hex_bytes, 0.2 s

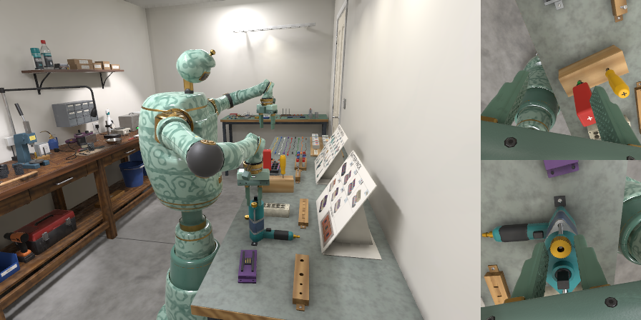R 32 447 929, 0 100 0, -100 0 8, 29. L 136 288 1548, 0 100 -1, 71 0 -70, 68. Base. Camera 613, -1 29 96, 100 4 0

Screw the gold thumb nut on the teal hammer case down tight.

7FE7F9803800800800FF4800800800800800800626800800800
